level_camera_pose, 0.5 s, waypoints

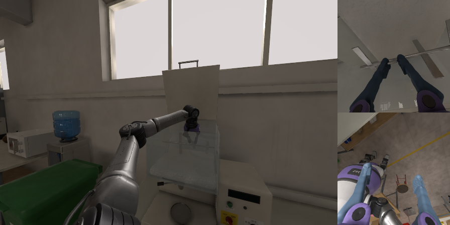R 445 88 -172, 0 100 0, 42 0 -91, 100. L 151 237 697, 15 90 40, -94 0 35, 19. Camera 1471, 0 8 100, 100 0 0
R611522207500600500542500409100 L538559424515590540406500535019

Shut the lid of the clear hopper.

L538559424515590540406500534055
